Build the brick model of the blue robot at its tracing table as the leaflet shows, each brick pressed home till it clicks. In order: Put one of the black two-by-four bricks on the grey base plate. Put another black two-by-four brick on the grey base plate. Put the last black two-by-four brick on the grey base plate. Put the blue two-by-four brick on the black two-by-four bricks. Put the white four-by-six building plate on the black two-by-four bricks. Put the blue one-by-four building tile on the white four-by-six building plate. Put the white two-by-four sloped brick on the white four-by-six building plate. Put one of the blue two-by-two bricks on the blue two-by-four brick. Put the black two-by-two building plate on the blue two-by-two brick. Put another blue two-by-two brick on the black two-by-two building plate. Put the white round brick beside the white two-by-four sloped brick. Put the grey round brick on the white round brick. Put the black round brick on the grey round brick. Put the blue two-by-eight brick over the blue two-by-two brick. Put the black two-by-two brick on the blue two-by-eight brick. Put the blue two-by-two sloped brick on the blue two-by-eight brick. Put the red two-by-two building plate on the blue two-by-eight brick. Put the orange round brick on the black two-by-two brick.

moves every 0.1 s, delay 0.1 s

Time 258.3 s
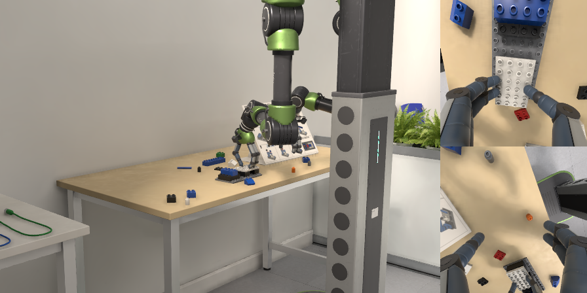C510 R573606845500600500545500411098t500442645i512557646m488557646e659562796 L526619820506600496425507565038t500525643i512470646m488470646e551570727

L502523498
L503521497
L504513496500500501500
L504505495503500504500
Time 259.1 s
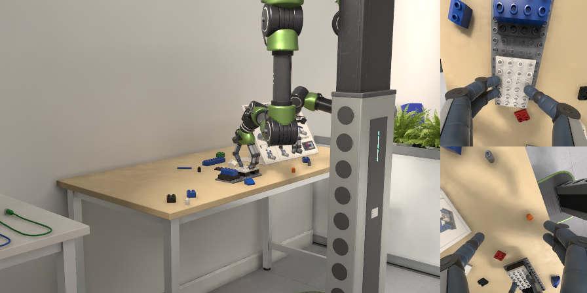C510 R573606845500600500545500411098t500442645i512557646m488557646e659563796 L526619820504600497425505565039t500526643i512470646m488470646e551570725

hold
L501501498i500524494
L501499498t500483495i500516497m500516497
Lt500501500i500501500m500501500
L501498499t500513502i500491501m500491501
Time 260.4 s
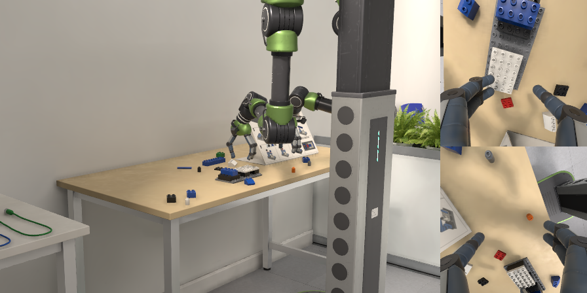C510 R573606845500600500545500411098t500442645i512557646m488557646e659563796 L519609827504600498409504541064t500541646i512460647m488460647e549569738

L473491525500452501500
L475493523500451501500
L476495521500450501500
L475496521500451501500
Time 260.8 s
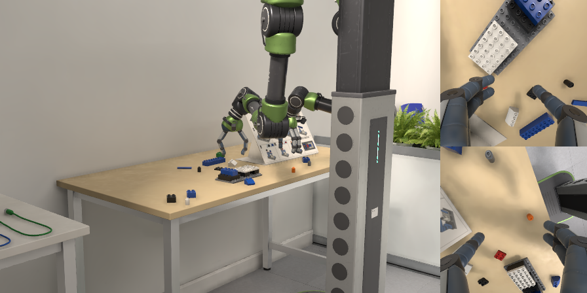C510 R573606845500600500545500411098t500442645i512557646m488557646e659563797 L512607834504600500400504498064t500541646i512460647m488460647e546568750

L472497527503452502500
L468497533506454503500
L464498541510457503500
L461499545513459502500
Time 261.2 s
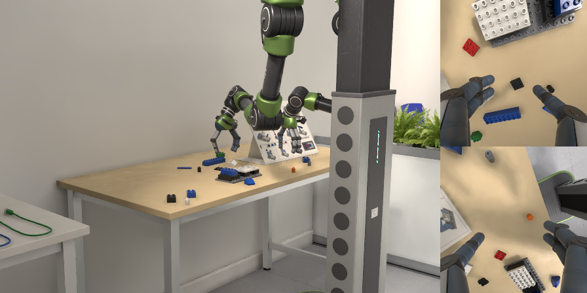C510 R573606845500600500545500411098t500442645i512557646m488557646e659563796 L504607843501600505414504449064t500541646i512460647m488460647e541563765

L460501545515459501500
L461502543516458500500
L464502538515457498500
L468502533514456496500
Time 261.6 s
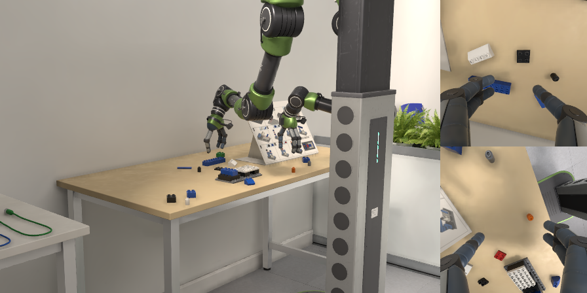C510 R573606845500600500545500411098t500442645i512557646m488557646e660562796 L492608858495598519443513419064t500541646i512460647m488460647e534555778

L471502527513455494500
L474502522511455493500
L477502516509454491500
L479502510506454490500
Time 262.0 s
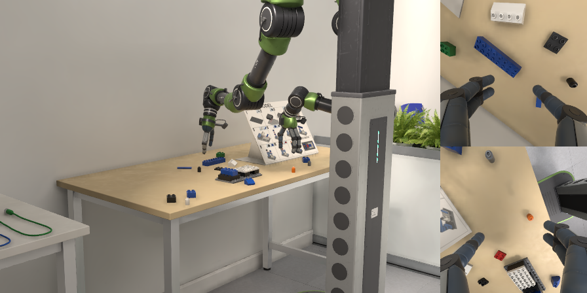C510 R573606845500600500545500411098t500442645i512557646m488557646e660562796 L483609867490595529487527405063t500541646i512460647m488460647e526546788

L482501504503453489500
L484501499500453488500
L488500494497453488500
L490499489495454487500
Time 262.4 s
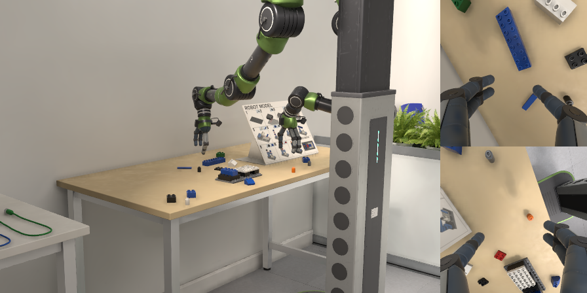C510 R573606845500600500545500411098t500442645i512557646m488557646e660562796 L477609869487596526537529412063t500541646i512460647m488460647e518537794

L492496485492454487500
L492493482491454486500
L492489484491454487500
L490487486493453489500
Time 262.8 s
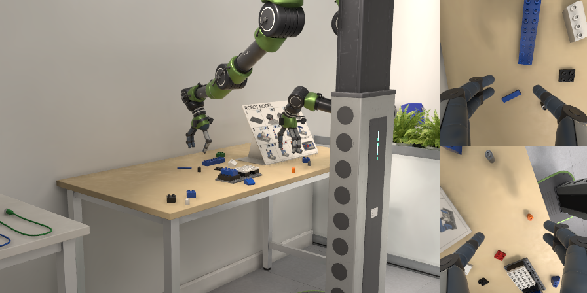C510 R573606845500600500545500411098t500442645i512557646m488557646e660562796 L474609865490599512578515439063t500541646i512460647m488460647e510527798

L491493488494453491500
L492501488495453492500
L491506490496452494500
L489507494498452496500
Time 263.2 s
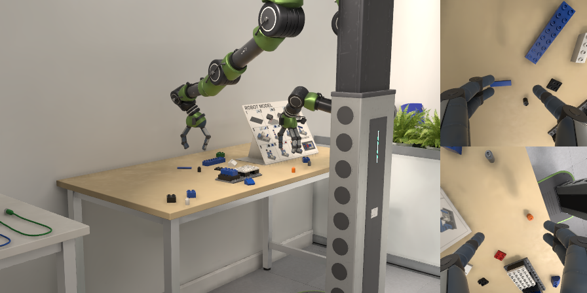C510 R573606845500600500545500411098t500442645i512557646m488557646e660562796 L471607862497600502598504483063t500541646i512460647m488460647e504522797

L487505497499451498500
L487503499500451499500
L487503498501451499500
L488503498501451499500
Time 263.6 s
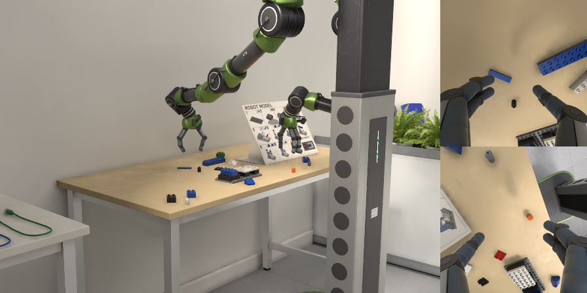C510 R573606845500600500545500411098t500442645i512557646m488557646e660562796 L467609861499600499594502534063t500541646i512460647m488460647e503530791

L489503497501451500500
L489503496501451500500
L490504495501452500500
L491505494501454500500
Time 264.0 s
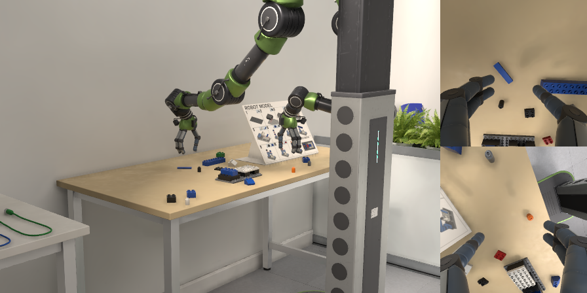C510 R573606845500600500545500411098t500442645i512557646m488557646e660562796 L463611860500600499559501580063t500541646i512460647m488460647e508542781

L494503495501466500500
hold
L499500498
hold
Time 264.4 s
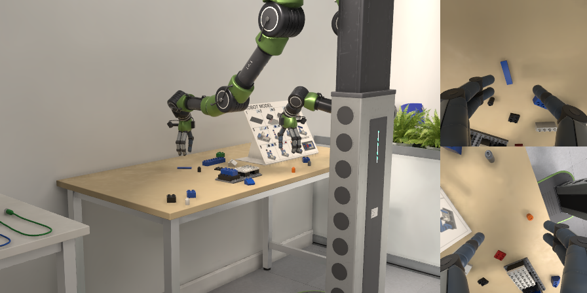C510 R573606845500600500545500411098t500442645i512557646m488557646e660562796 L461612859500600500534500594063t500541646i512460647m488460647e510547777

hold
hold
L498503495500486500500
L496507492500475500500
L496514488500471500500
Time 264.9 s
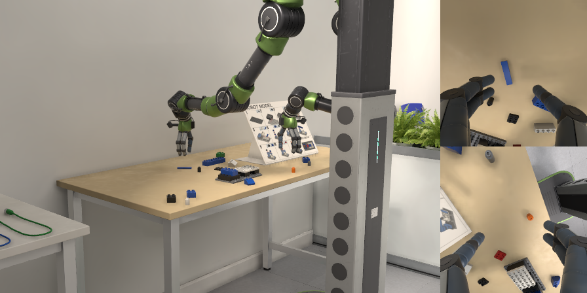C510 R573606845500600500545500411098t500442645i512557646m488557646e660562796 L461612859500600500531500595063t500541646i512460647m488460647e511547777

L497518488501477501500
L498515490501486501500
L499509494
hold
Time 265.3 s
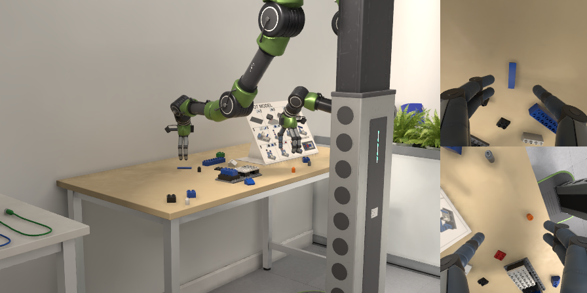C510 R573606845500600500545500411098t500442645i512557646m488557646e660562796 L460617856500600500505500600063t500541646i512460647m488460647e514552773

hold
hold
hold
L501505499t500492500i500508500m500508500
L500512499500501500500t500488500i500512500m500512500
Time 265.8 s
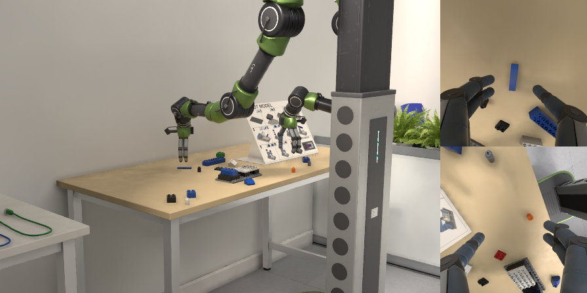C510 R573606845500600500545500411098t500442645i512557646m488557646e660562796 L460618855500600500503500600063t500541646i512460647m488460647e515552772

L500518499t500488500i500512500m500512500
L500521499t500488500i500512500m500512500
L500521499500501500500t500496499i500503499m500503499
L501519499t500487496i500510497m500510497
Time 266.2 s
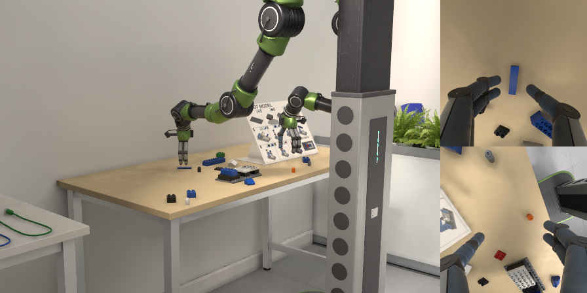C510 R573606845500600500545500411098t500442645i512557646m488557646e660562796 L459622855500600500504500600039t500528646i512473647m488472647e514551773

L501514499t500498500i500502500m500502500
L501509499t500489497i500509498m500509498
Lt500501502i500500502m500500502
Lt500495499i500504499m500504499
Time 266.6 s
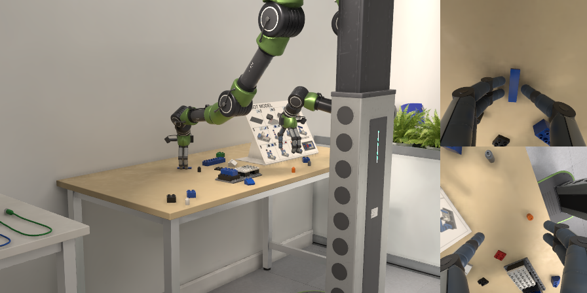C510 R573606845500600500545500411098t500442645i512557646m488557646e660562796 L459627855500600500504500600025t500521644i512479646m488479646e513550774

Lt500488496i500509498m500510498
Lt500503501i500499501m500499501
Lm500496502
L500500499t500511503i500494502
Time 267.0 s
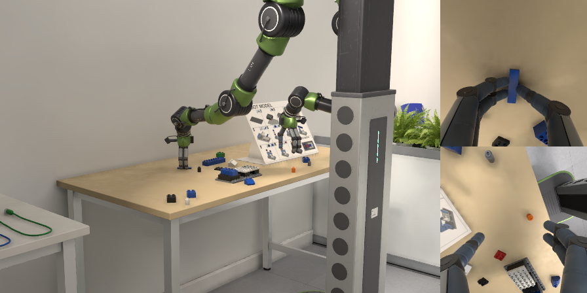C510 R573606845500600500545500411098t500442645i512557646m488557646e660562796 L459628855500600500505500600011t500513642i512485645m488485645e513550774

Lt500506502i500495502m500494502
Lt500498501i500502501m500501501
L501501498i500504501m500504501
L501500498t500495500i500505500
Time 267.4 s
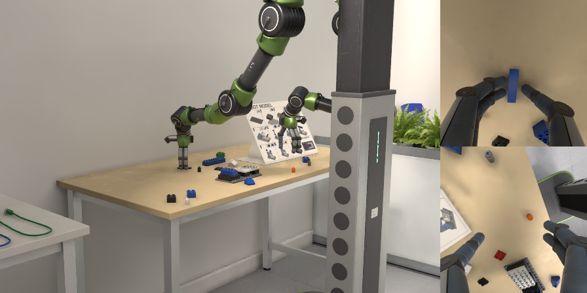C510 R573606845500600500545500411098t500442645i512557646m488557646e660562796 L459627855500600500505500600022t500521646i512481647m488481647e513550774

Lt500495500i500506500m500506500
Lt500495500i500506500m500506500
Lt500495500i500506500m500506500
Lt500499500i500503500m500506500
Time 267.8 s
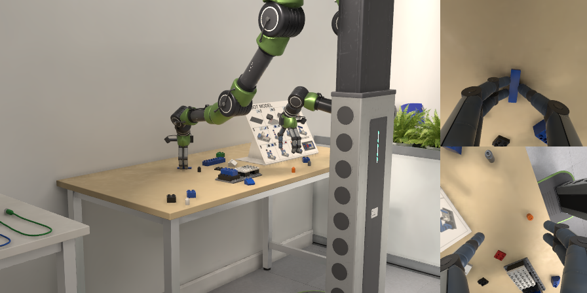C510 R573606845500600500545500411098t500442645i512557646m488557646e660563796 L459627855500600500505500600011t500515646i512487647m488487647e513550774

L501500499t500496498i500504498m500504498
Lt500494497i500505497m500504497
Lt500492498i500506498m500505498
L501499500t500493498
hold
L501499499t500495498m500505498
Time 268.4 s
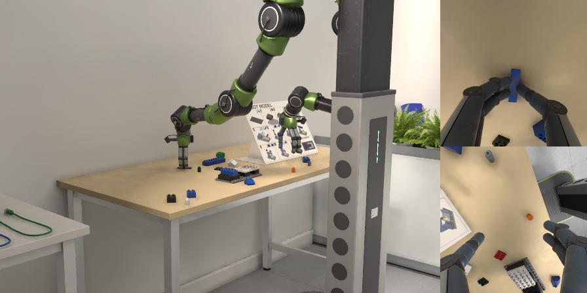C510 R573606845500600500545500411098t500442645i512557646m488557646e660562796 L459627855500600500505500600005t500511645i512489647m488489647e513550774

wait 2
L501500499
hold
L501499499
Lt500497499i500504498m500503499
Lt500496498i500505498m500504499
Lt500495498
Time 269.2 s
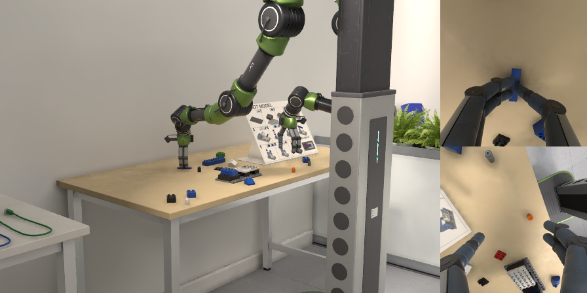C510 R573606845500600500545500411098t500442645i512557646m488557646e660562796 L459626855500600500505500600001t500509644i512492646m488492645e513551773

L500498499t500494497i500505498m500505498
Lt500493497
Lt500492497i500506498m500506498
Li500507497
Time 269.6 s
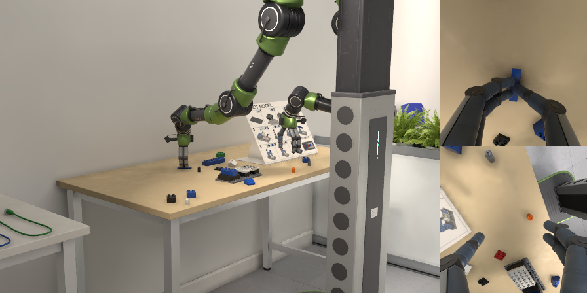C510 R573606845500600500545500411098t500442645i512557646m488557646e660562796 L459626855500600500505500600000t500509644i512492646m488492645e513551773

L501499500t500491496m500507497
hold
hold
hold
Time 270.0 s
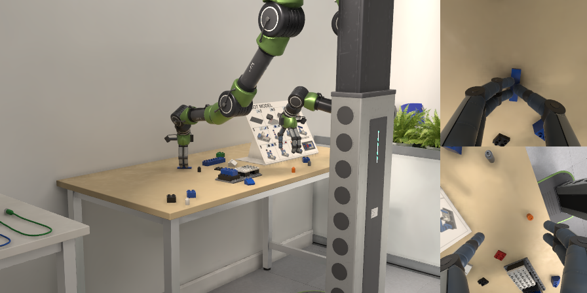C510 R573606845500600500545500411098t500442645i512557646m488557646e660562796 L459626855500600500505500600000t500508643i512493646m488493645e513551773

Li500505498m500505498
Lt500505504i500498503m500498503
L501498499t500503504i500500503m500500503
Lt500502503i500500502
Lt500502501m500499501
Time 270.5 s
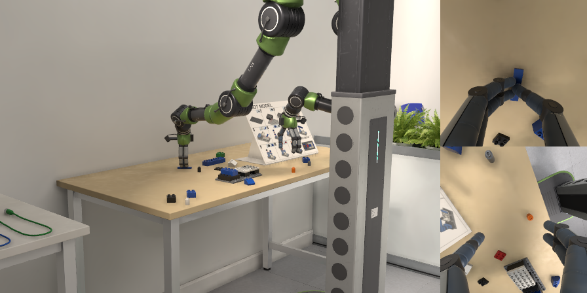C510 R573606845500600500545500411098t500442645i512557646m488557646e660562796 L459626855500600500505500600000t500507645i512495647m488496646e513551773

Lt500495498i500505497m500504498
L500499499i500506497
Lt500501499i500499499m500498499
Lt500511501i500488501m500488501
Lt500516501i500483501m500483501
hold
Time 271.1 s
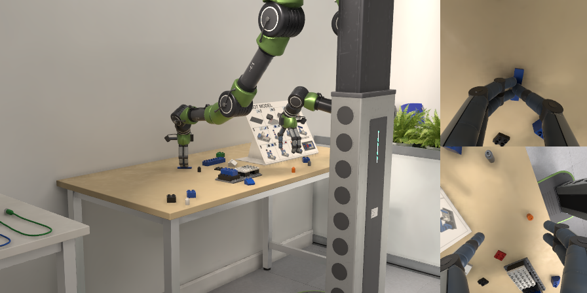C510 R573606845500600500545500411098t500442645i512557646m488557646e660562796 L459626855500600500505500600000t500508644i512495646m488494646e513551773

L501499500
hold
hold
L501498499
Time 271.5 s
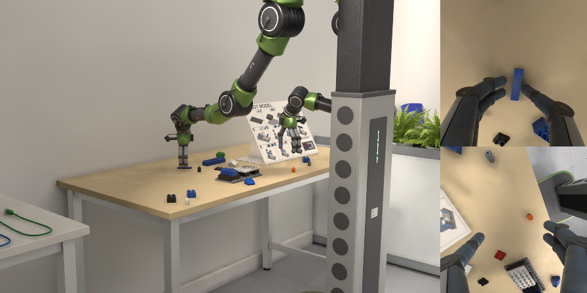C510 R573606845500600500545500411098t500442645i512557646m488557646e660562796 L459626855500600500505500600025t500522645i512480647m488480647e513551773

L500493499
L501488499
L500483499
L501482499
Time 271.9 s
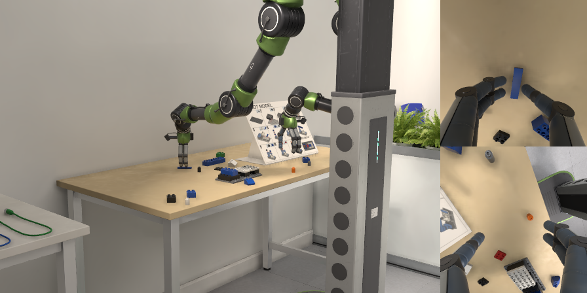C510 R573606845500600500545500411098t500442645i512557646m488557646e660562796 L459623855500600500505500600025t500522645i512480647m488480647e514551773

L501481499
L501483499
hold
L500493499
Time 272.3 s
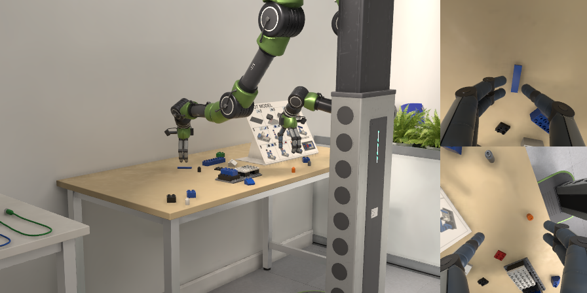C510 R573606845500600500545500411098t500442645i512557646m488557646e660562796 L460618855500600500505500600025t500522645i512480647m488480647e514552772

hold
hold
hold
L501504501500501500500
L501511503500502500500
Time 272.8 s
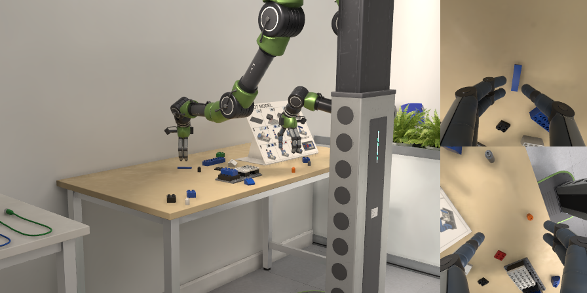C510 R573606845500600500545500411098t500442645i512557646m488557646e660562796 L459618855500600500505500600025t500522645i512480647m488480647e514552772

L502518504500503500500
L502521503500503500500
L502521502
L501518501
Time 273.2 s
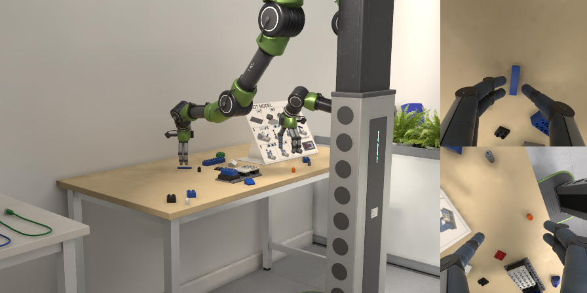C510 R573606845500600500545500411098t500442645i512557646m488557646e660562796 L460623856500600500507500600025t500522645i512480647m488480647e513550774

L501514500
L501509499
hold
hold
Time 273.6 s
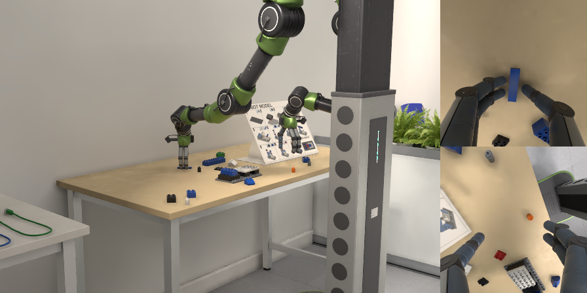C510 R573606845500600500545500411098t500442645i512557646m488557646e660562796 L460627857500600500508500600025t500522645i512480647m488480647e512549775

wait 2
L500500499t500495500i500505500m500505500
L500498499
Li500505500m500505500
Lt500495500i500505500m500505500
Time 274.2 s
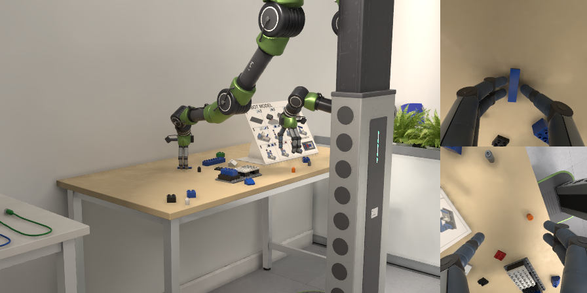C510 R573606845500600500545500411098t500442645i512557646m488557646e660562796 L460627857500600500508500600019t500519645i512483647m488482647e512549775

Lt500495500i500505500m500505500
L501498499i500505500m500505500
Lt500500501i500506500m500506500
Lt500496498i500503498m500503498
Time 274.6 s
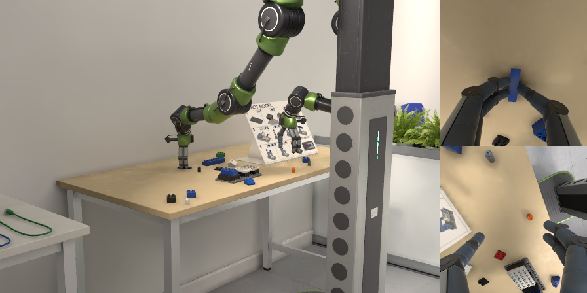C510 R573606845500600500545500411098t500442645i512557646m488557646e660562796 L460627857500600500508500600010t500514646i512487647m488487647e512549775

L501498500t500494497i500503498m500503498
Lt500491497i500504498m500504498
Lt500494498i500504499m500504499
hold
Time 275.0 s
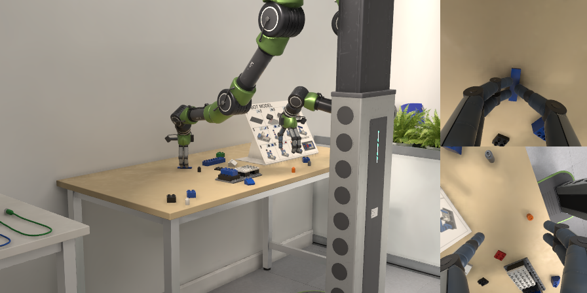C510 R573606845500600500545500411098t500442645i512557646m488557646e660562796 L460626857500600500508500600001t500509644i512491646m488491646e512549775

L501499499t500497499i500503499m500503499
Lt500496499i500504499m500504499
L501498499t500495498
Li500505498m500505498
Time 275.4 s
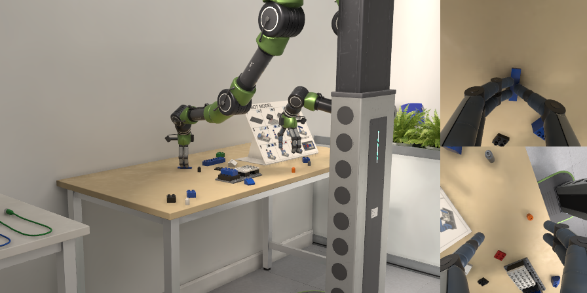C510 R573606845500600500545500411098t500442645i512557646m488557646e660562796 L460626857500600500508500600000t500509644i512492646m488492646e513549775

L500498499t500493497i500506498m500506498
L500498499
Lt500492496i500507497m500507497
Lt500491496i500508497
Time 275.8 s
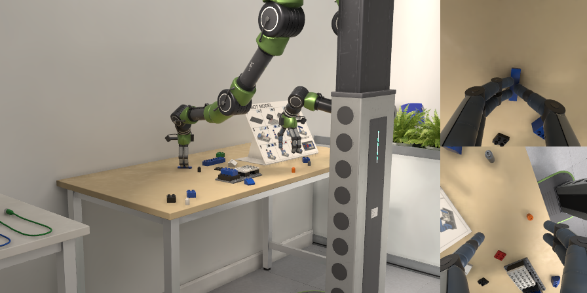C510 R573606845500600500545500411098t500442645i512557646m488557646e660562796 L460626857500600500508500600000t500509644i512492646m488492646e513549775

Li500508496m500508496
hold
hold
L501498499
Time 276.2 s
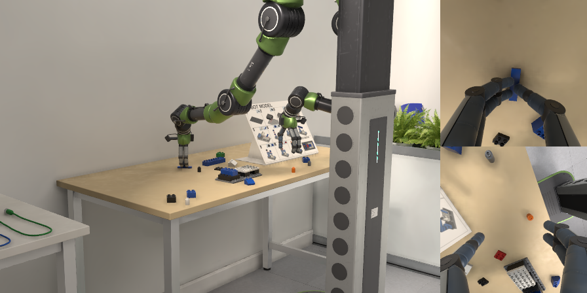C510 R573606845500600500545500411098t500442645i512557646m488557646e660562796 L460626857500600500508500600000t500509644i512492646m488492646e513549775

L502494499
L505485498500501500500
L512475495500502500500
L528468489500505500500
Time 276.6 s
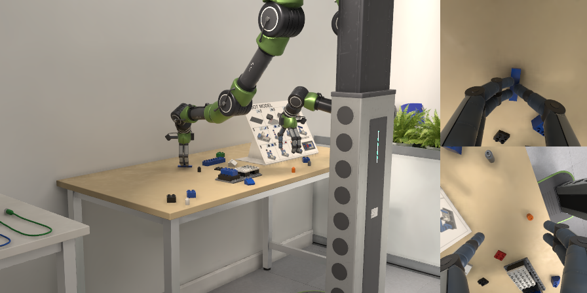C510 R573606845500600500545500411098t500442645i512557646m488557646e660562796 L460624856500600500508500600000t500509644i512492646m488492646e513550774

L545465482499509500500
L561469475499512500500
L571473472499515500500
L576479469499516500500
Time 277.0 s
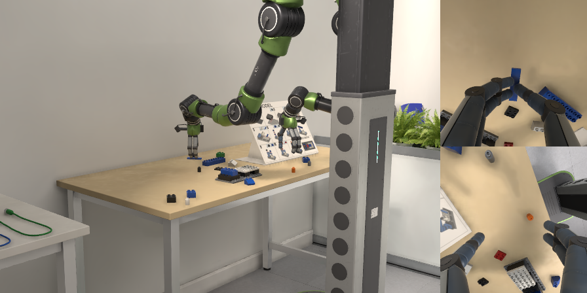C510 R573606845500600500545500411098t500442645i512557646m488557646e660562796 L473614851499600500517500599000t500509644i512492646m488492646e521557767

L578483469498517500500
L580486468498518500500
L581488468498520500500
L581492467498521499500
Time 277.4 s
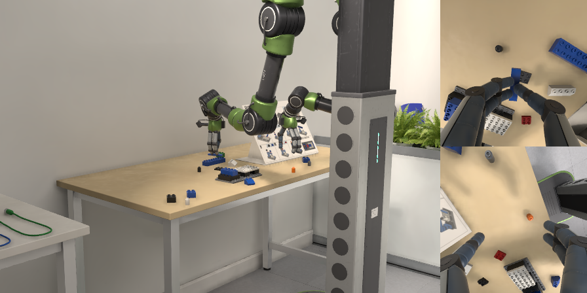C510 R573606845500600500545500411098t500442645i512557646m488557646e660563796 L500608841498600499537502593000t500509644i512492646m488492646e538566752

L581496468498522499500
L578504469498523499500
L572512471499522500500
L555521477499518500500
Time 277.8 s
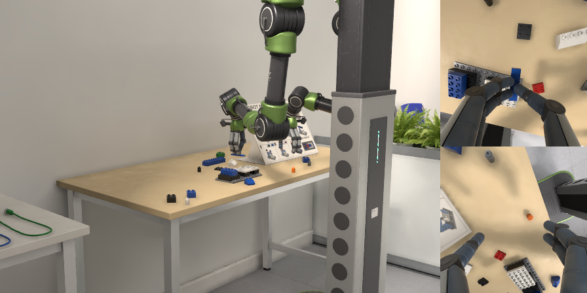C510 R573606845500600500545500411098t500442645i512557646m488557646e660563796 L521608832498600498555503583000t500509644i512492646m488492646e545569743

L537526484
L520522491500506499500
L509514496
hold
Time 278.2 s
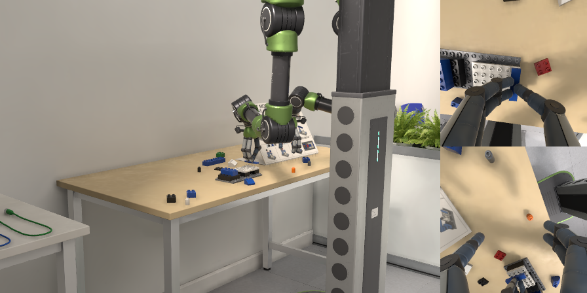C510 R573606845500600500545500411098t500442645i512557646m488557646e659563796 L532615827497600497565504576000t500509644i512492646m488492646e549570735

hold
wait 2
L500501499
L500502498499500501500
L500503498
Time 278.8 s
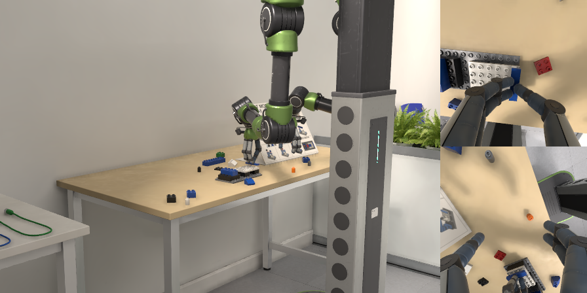C510 R573606845500600500545500411098t500442645i512557646m488557646e659563796 L533616827498600497566503575000t500509644i512492646m488492646e549570734

L500503499
L500503499
L500504499
L500505499
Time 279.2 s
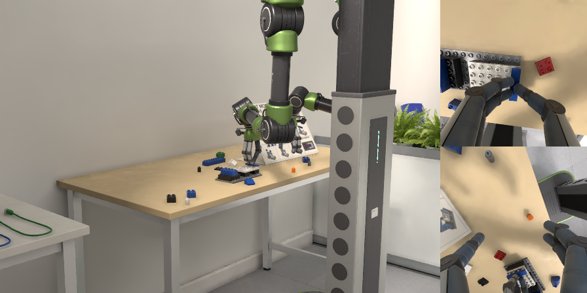C510 R573606845500600500545500411098t500442645i512557646m488557646e659563796 L533617827497600497566505575000t500509644i512492646m488492646e549570734

L500507499
L500509499
L500511499
L500510499
